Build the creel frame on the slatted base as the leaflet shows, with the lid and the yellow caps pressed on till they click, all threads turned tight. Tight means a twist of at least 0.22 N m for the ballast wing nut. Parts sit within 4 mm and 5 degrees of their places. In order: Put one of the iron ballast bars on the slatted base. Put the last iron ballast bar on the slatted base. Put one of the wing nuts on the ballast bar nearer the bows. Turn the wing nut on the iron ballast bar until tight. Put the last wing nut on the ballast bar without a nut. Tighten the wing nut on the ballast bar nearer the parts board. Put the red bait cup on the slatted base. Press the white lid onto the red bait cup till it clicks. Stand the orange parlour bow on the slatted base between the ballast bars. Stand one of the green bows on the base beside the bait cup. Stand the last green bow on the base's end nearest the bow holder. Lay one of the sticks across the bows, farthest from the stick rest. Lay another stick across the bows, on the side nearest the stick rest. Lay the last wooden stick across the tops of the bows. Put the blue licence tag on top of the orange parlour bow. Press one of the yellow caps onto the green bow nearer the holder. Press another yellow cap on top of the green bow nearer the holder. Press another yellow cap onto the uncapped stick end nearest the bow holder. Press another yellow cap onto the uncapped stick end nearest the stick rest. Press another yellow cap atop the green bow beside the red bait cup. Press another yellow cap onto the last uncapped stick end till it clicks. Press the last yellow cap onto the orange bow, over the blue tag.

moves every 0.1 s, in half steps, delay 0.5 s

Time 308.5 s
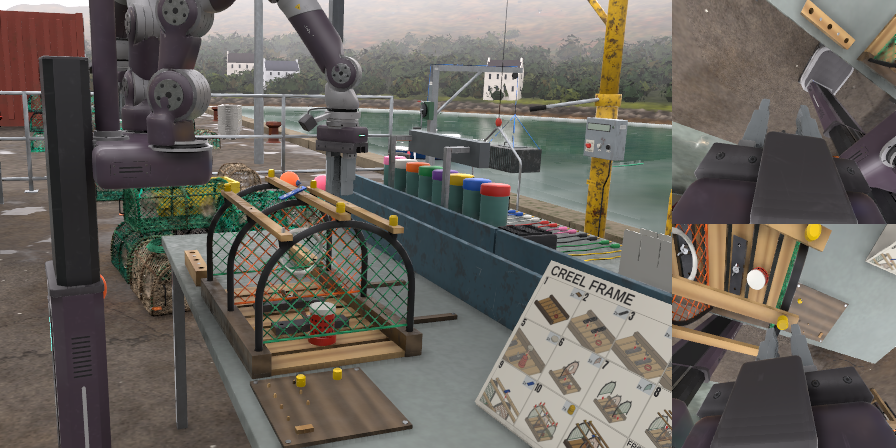C512 R506554586500600500578500438036e459446594 L348532748500600500564500423040e377436698

R501616491508492493500
R501618496508492493500
R499618496509492490500
R498618494509492490500
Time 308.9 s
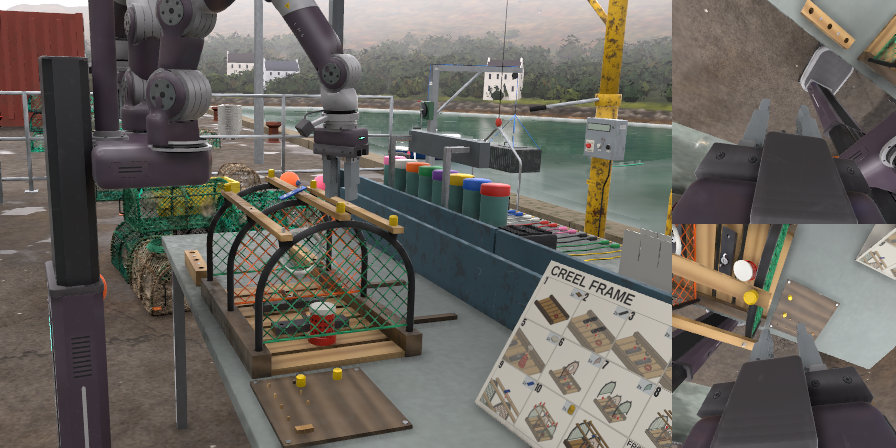C512 R506557570504600507581500441036e461449585 L348532748500600500564500423040e376436698

R500616494510494492500
R499616496510494492500
R499614496510492492500
R499602496508494493500
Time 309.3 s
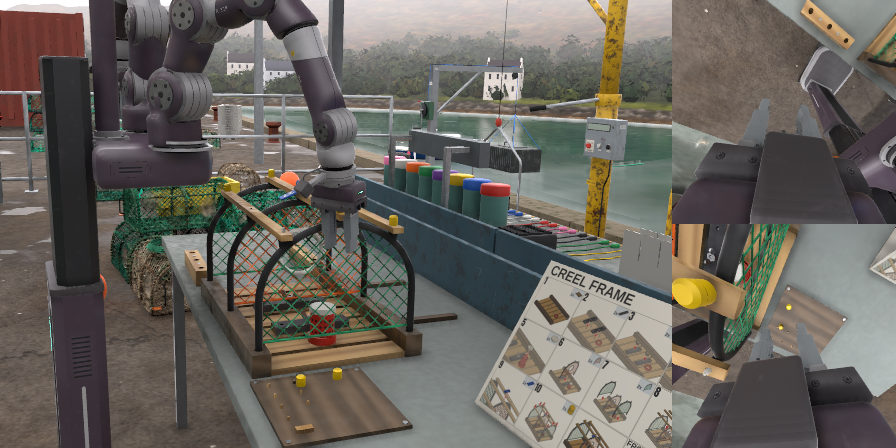C512 R507582567508599515584501447036e471465575 L348532748500600500564500423040e376436698

R499586498506496494500
R499564498505496496500
R500544500503496497500
R498522501501498497500
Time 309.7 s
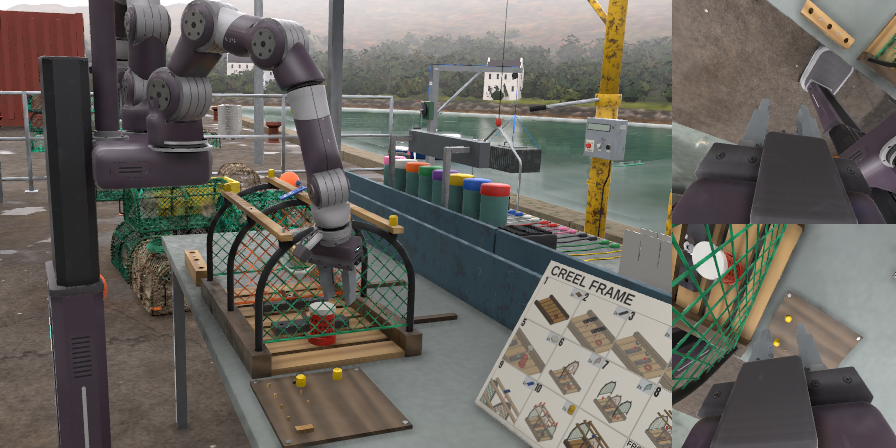C512 R507607565512596524587501451036e476488567 L348532748500600500564500423040e376436698

R498508501
hold
hold
hold
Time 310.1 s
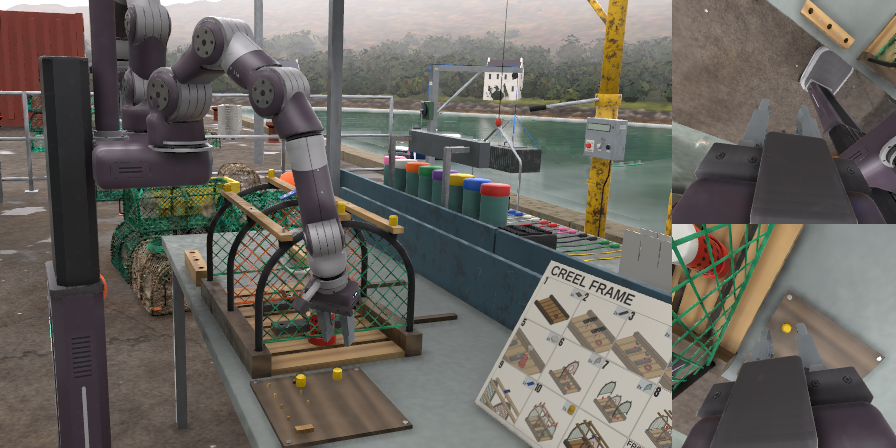C512 R507626564514594530589501455036e476507563 L348532747500600500564500423040e376436698

hold
R501518502
R501538502
R501550502
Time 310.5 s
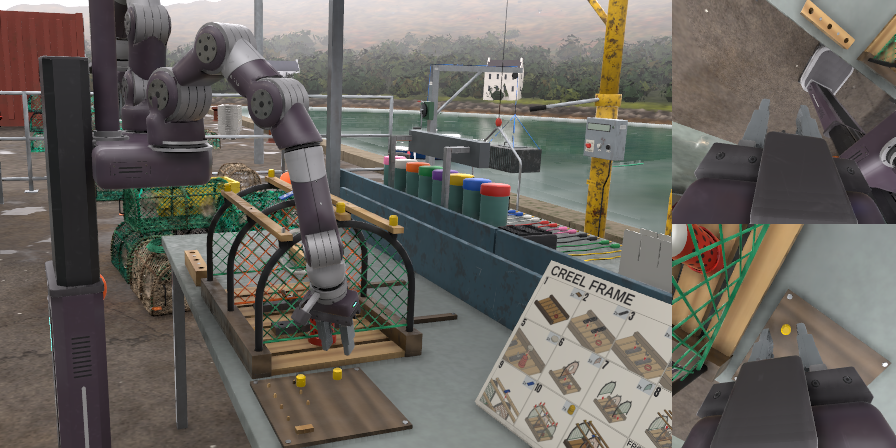C512 R507629564515594531590500456036e476511562 L348532748500600500564500423040e376436698

R500550500
R500538500499502498500
R498524501
R500512500
R500504500500500500464
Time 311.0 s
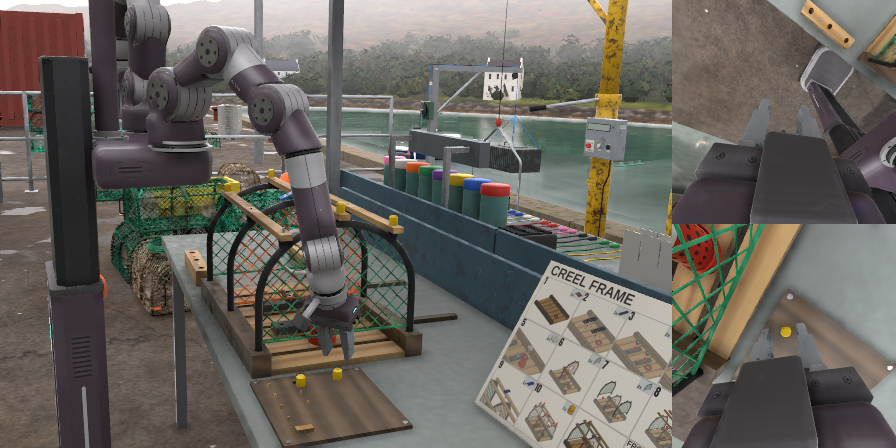C512 R507633564515594531590500456036e476515562 L348532748500600500564500423040e376436698

hold
hold
hold
hold
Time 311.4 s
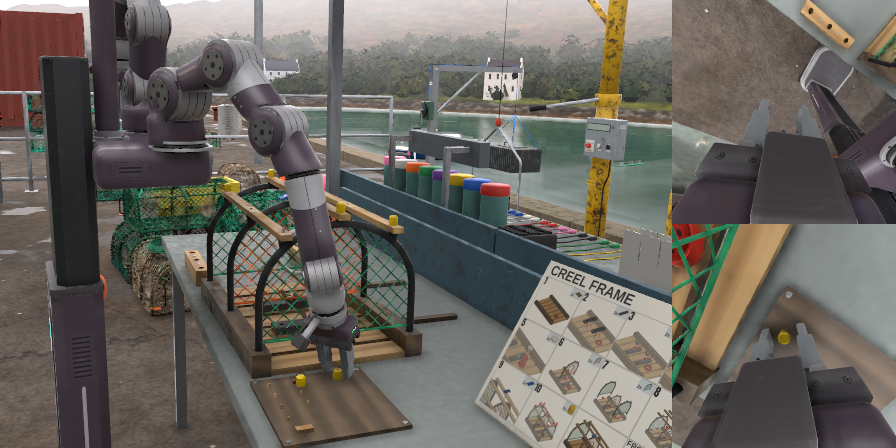C512 R507641565515594531590500456036e476523562 L348532747500600500564500423040e376436698

hold
hold
hold
R499498503
hold
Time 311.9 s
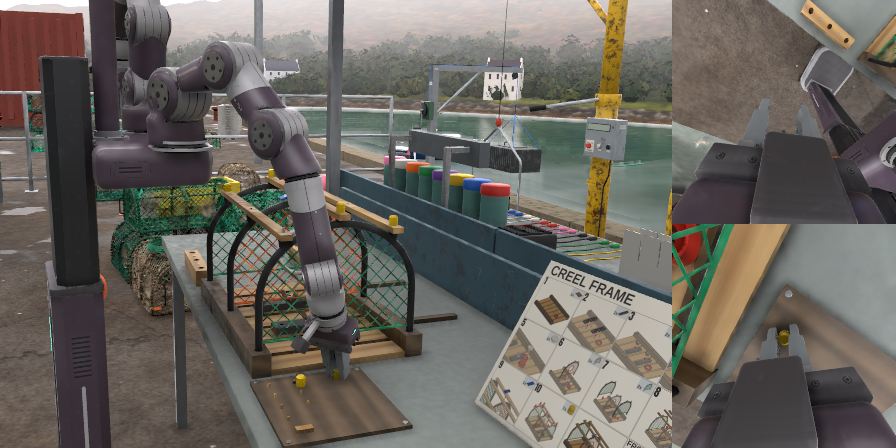C512 R507642564515594531590500456017e476524562 L348532748500600500564500423040e376436698

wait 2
R500478500
R500456500
R497432503
R495414504500502500500
R493398505500504500500e496400501 Le500502500
R491388505501506502500
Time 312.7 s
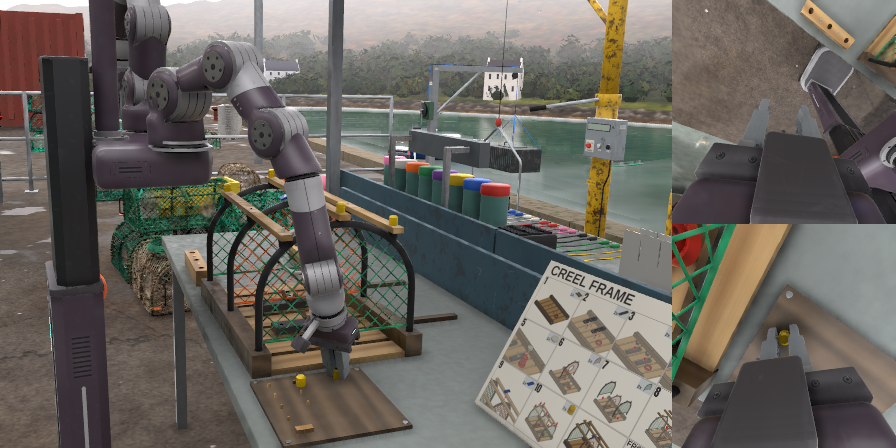C512 R507642565515594531590500456017e476524562 L348532748500600500564500423040e376436698

R491384505503506501500
R491384505503506501500
R490384508503506501500
R490384508503508501500
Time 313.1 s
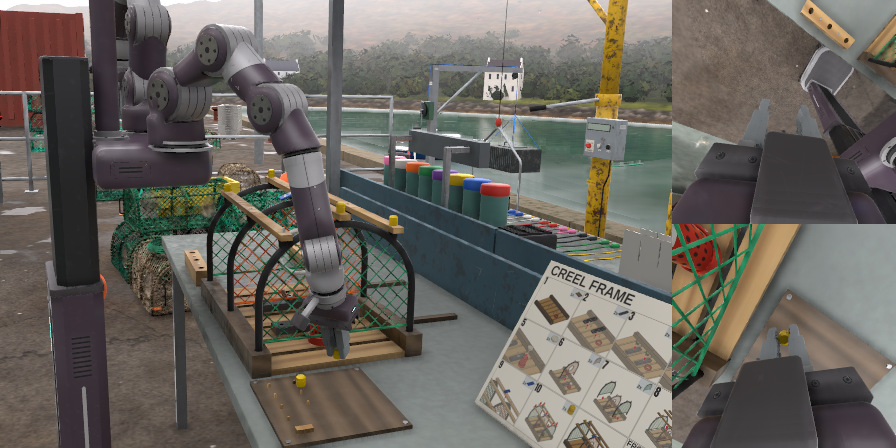C512 R507629565516594530589499455017e475511563 L348532747500600500564500423040e377436698

R491382505501508502500
R491384505501506502500
R487386506503506501500
R479390512503506501500
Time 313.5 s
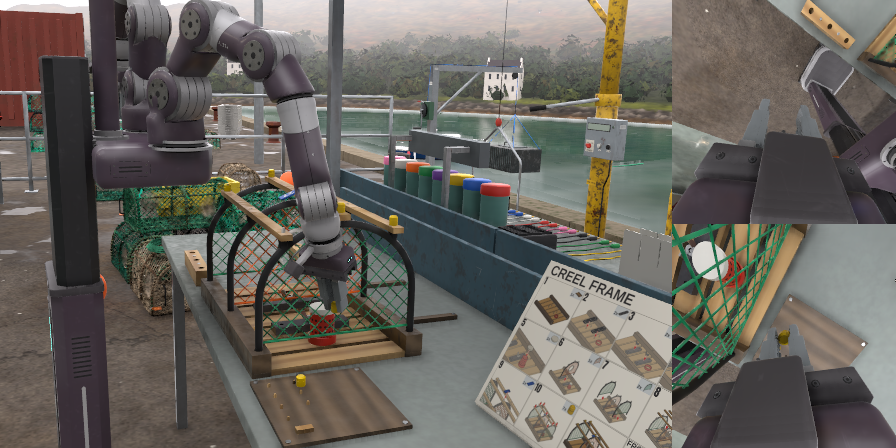C512 R505605565518594529587499450017e471487565 L348532748500600500564500423040e377436698

R451420523503508501500
R423452535501508502500
R408478540501506502500
R412496539501504502500
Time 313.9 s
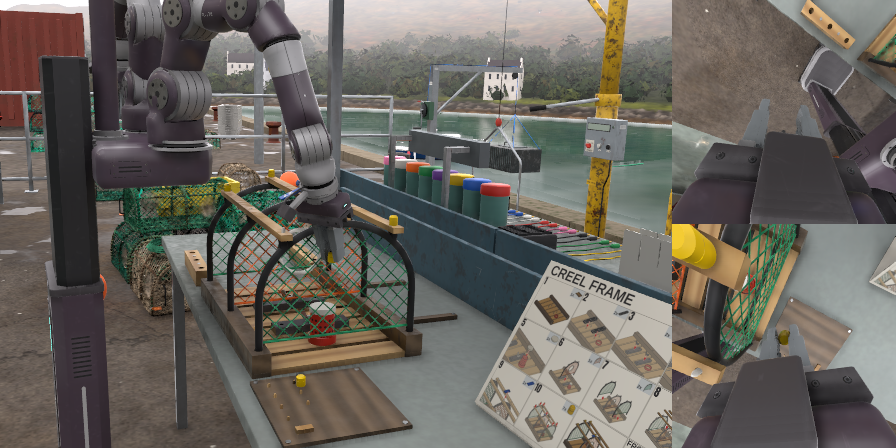C512 R503580566520594528584499445017e463466571 L348532748500600500564500423040e377436698

R436514529501504502500
R464526517
R486524507
R496514501
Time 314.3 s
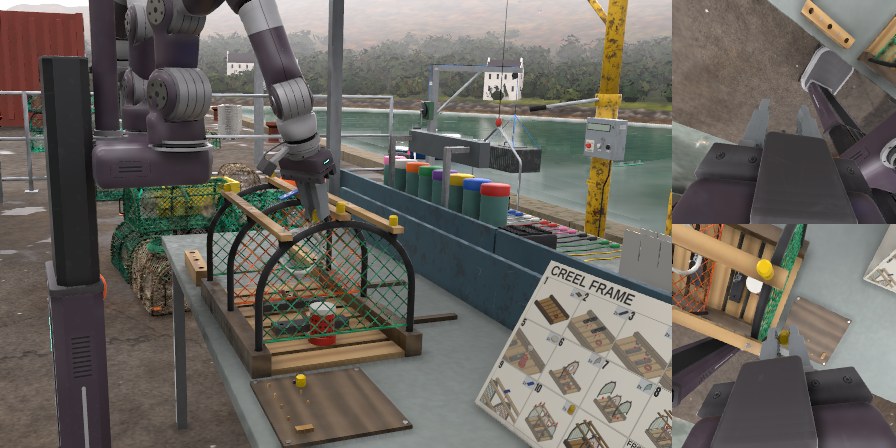C512 R493563571522594527580499440017e450452580 L348532748500600500564500423040e377436698

R500506500
hold
hold
hold
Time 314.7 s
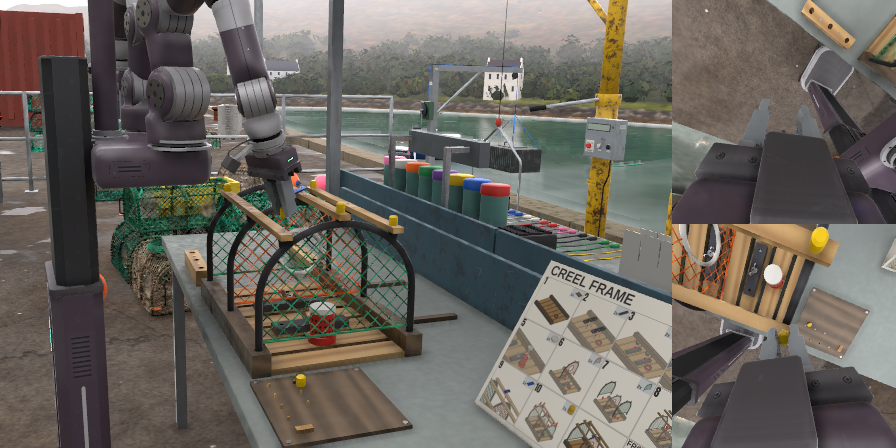C512 R479565577522594526579499438017e442450584 L348533748500600500564500423040e377436698

R499502498502500499500
R499508496
R499510498e511506488
R502510499501502502500
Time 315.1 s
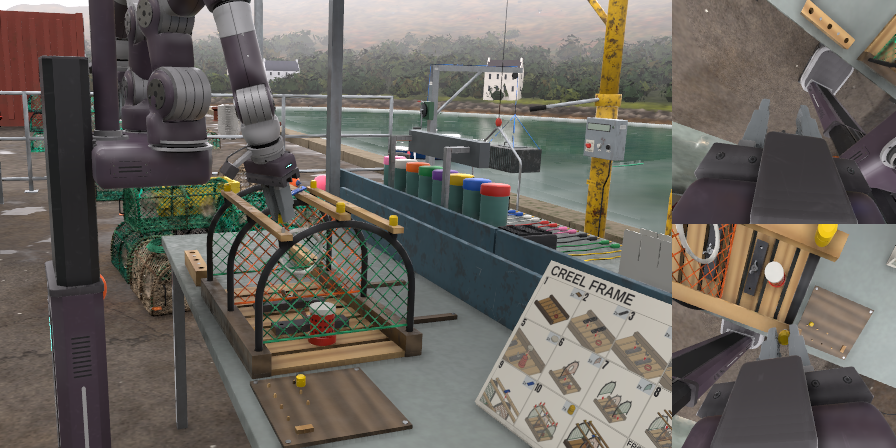C512 R478567577521594527579499438017e442451583 L348532748500600500564500423040e377436698

R500510500
R498512501500500500500
R500510500
R500500500
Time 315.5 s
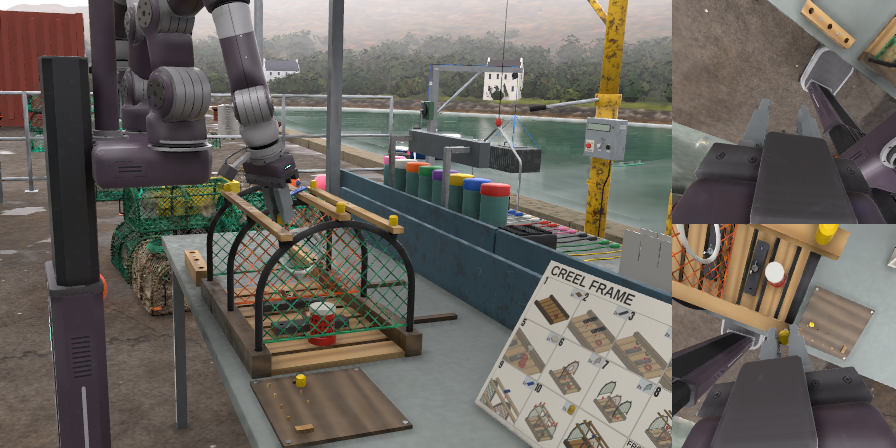C512 R478567577522594527579500438017e442452583 L348532748500600500564500423040e377436698

hold
hold
hold
hold
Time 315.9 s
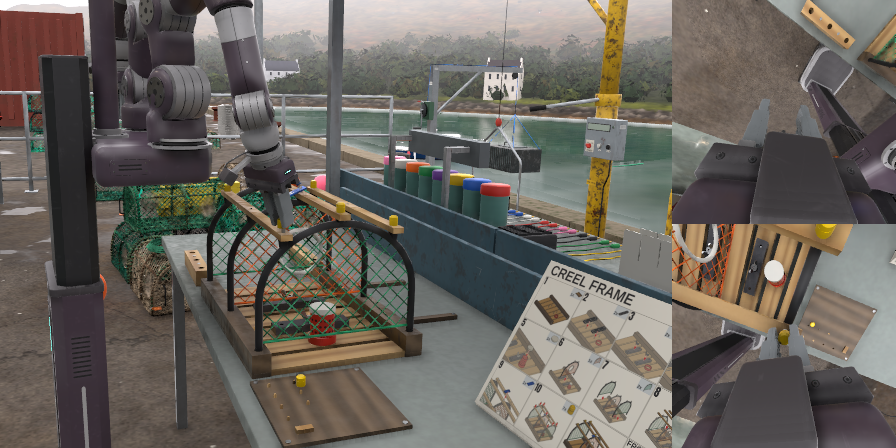C512 R478569577522594528578500438017e444453581 L348533748500600500564500423040e376435698

hold
hold
hold
R503490501
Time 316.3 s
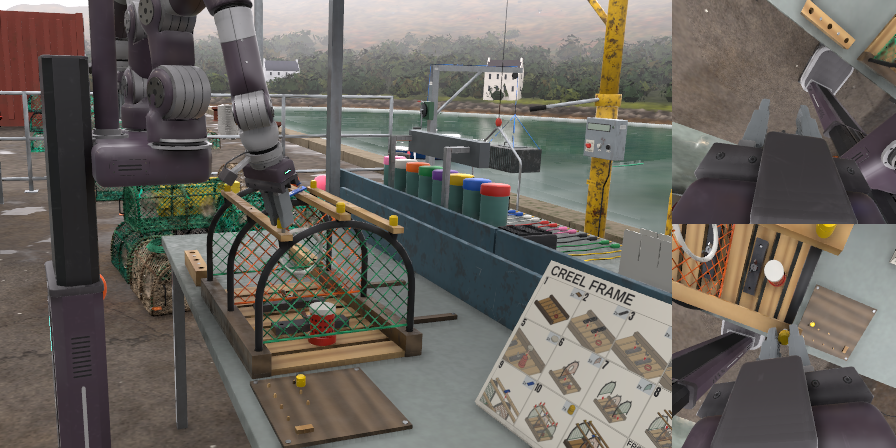C512 R478569577521594527578500438017e444453581 L348532748500600500564500423040e376435698

R501484502
R500488500
R500494500
hold
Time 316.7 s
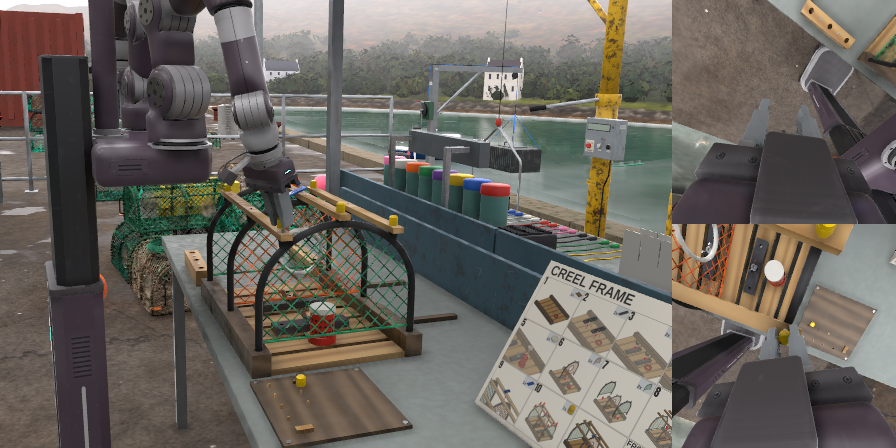C512 R478569577522594527578500438017e444453581 L348533748500600500564500423040e376435698

hold
R502500499
hold
R502500499
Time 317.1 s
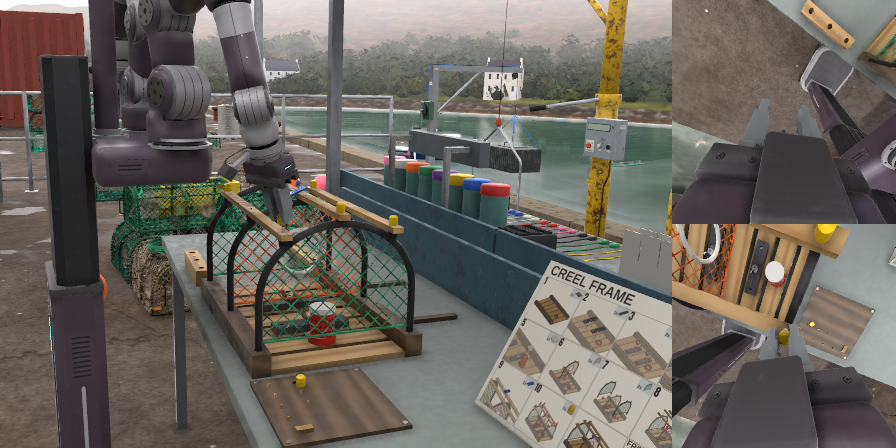C512 R478567577522594527578500438017e443451582 L348532748500600500564500423040e376435698

R504500499
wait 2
R500500500
Re502498495
hold
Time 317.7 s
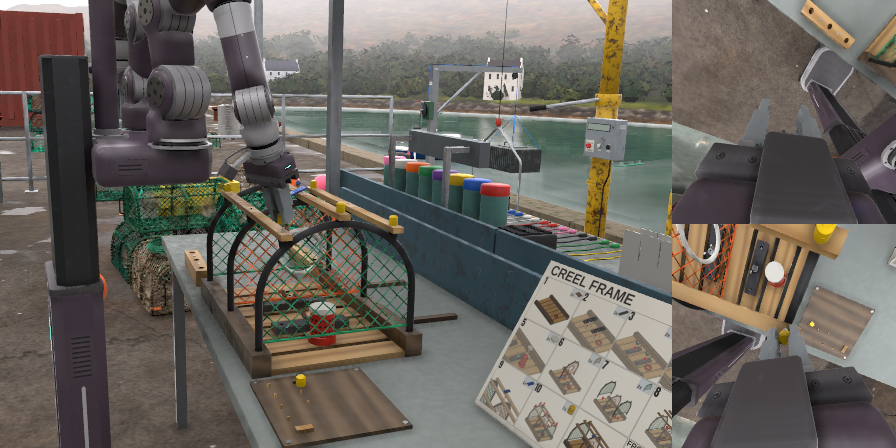C512 R478567577522594527578500438017e443451582 L348532748500600500564500423040e376435698

hold
hold
R499502503
R499506503498500501500e508500493 Le500502500
R500510500
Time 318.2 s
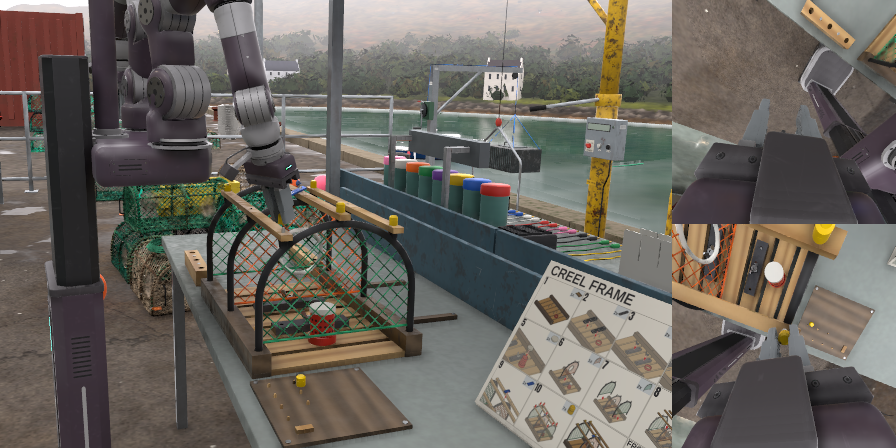C512 R478567577522594528578500438017e444451581 L348532748500600500564500423040e376435698

R500510500
R500510500
R500510500
R500500500
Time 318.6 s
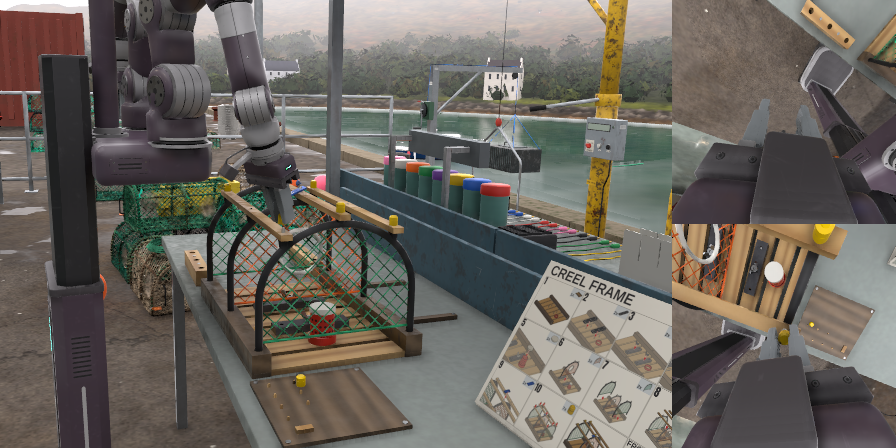C512 R478567577522594527578500438017e444451581 L348532748500600500564500423040e376435698

hold
hold
hold
hold
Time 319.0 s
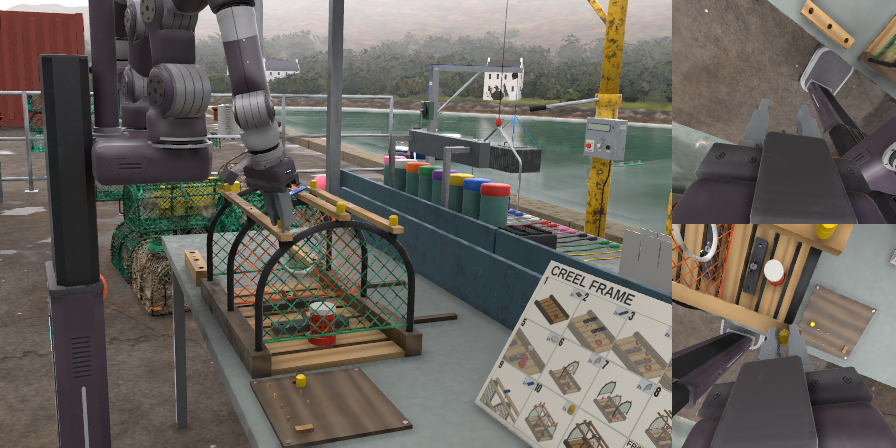C512 R478569577521594527578500438017e445452580 L348532748500600500564500423040e376435698

hold
hold
hold
R502502499
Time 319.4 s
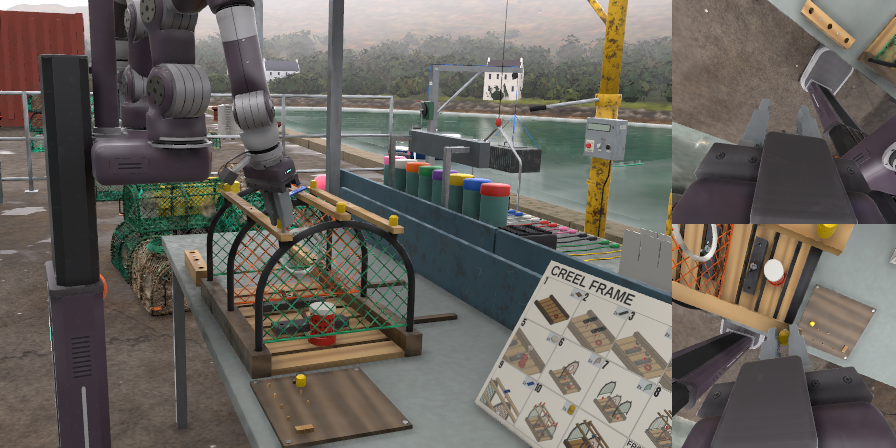C512 R478569577521594527578500438017e445452580 L348533748500600500564500423040e376435698

hold
R501504502
hold
R502504499
hold
R500504500
R501504502
R503504501
